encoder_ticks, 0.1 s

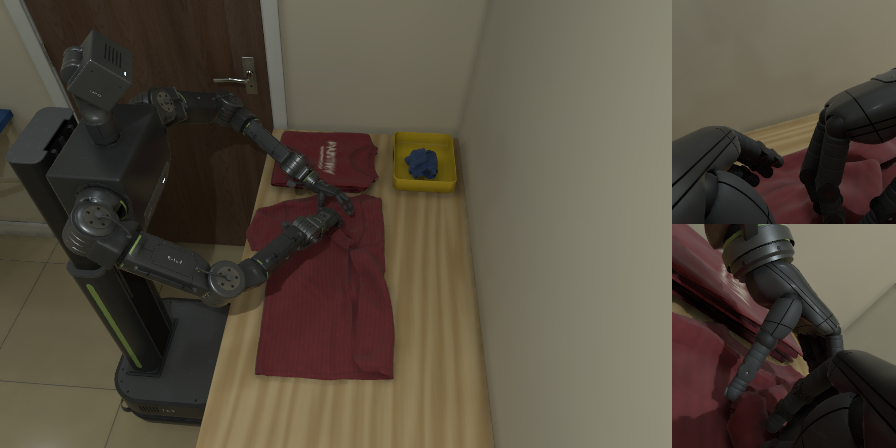R joints 55 6 -81 65 68 -24 -14, 547 161 38, 14 31 -94, 40 85 34, 6, tips 12 30 105, 17 48 105, 3 48 105, -11 48 102, -23 51 92. L joints 31 54 -59 93 23 -7 71, 565 197 47, 28 -57 -77, -93 1 -36, 81, tips 13 11 103, 18 -90 104, 4 -90 105, -11 -90 102, -24 -88 86. Torso joints 749. Base. Camera 651 -883 1265, -5 65 -76, 100 8 1
2678,2117,1128,2791,2824,1777,1890,6,12,30,105,17,48,105,3,48,105,-11,48,102,-23,51,92,2404,2664,1374,3107,2307,1965,2858,81,13,11,103,18,-90,104,4,-90,105,-11,-90,102,-24,-88,86,749,0,0,2048

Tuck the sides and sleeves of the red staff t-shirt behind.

2678,2113,1127,2785,2824,1777,1889,6,13,30,104,18,48,105,3,48,105,-11,48,102,-23,50,92,2405,2664,1374,3107,2307,1966,2858,81,13,10,103,18,-90,104,4,-90,105,-11,-90,102,-24,-88,86,749,0,0,2048
